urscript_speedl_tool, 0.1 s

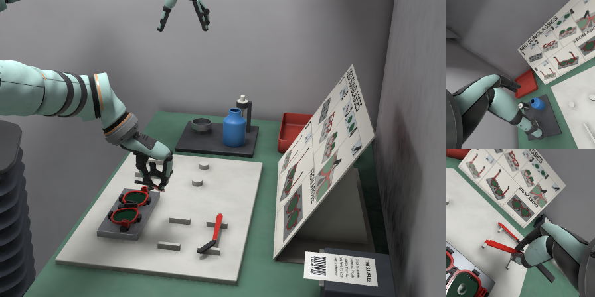R -107 530 995, 3 100 6, 99 -2 -14, 0, tips 13 30 104, 14 47 105, 6 37 53. L -80 317 1348, 0 100 0, -98 0 -20, 81, tips 13 10 103, 18 -89 104, 3 -90 105. Base. Camera 1472, 1 41 91, 100 -3 0

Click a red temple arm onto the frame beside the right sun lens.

speedl(in_tool([-0.003, -0.044, -0.039, -0.01, -0.67, 0.08]), a=5) # right
rq_move(254) # right
set_thumb([0.000, 0.000, 0.000]) # right
set_index([0.000, 0.000, 0.000]) # right
set_middle([0.000, 0.000, 0.000]) # right
speedl(in_tool([0.000, 0.000, 0.000, 0.00, 0.00, 0.00]), a=5) # left
rq_move(0) # left
set_thumb([0.000, 0.000, 0.000]) # left
set_index([0.000, 0.000, 0.000]) # left
set_middle([0.000, 0.000, 0.000]) # left
set_base([0.000, 0.000, 0.00])
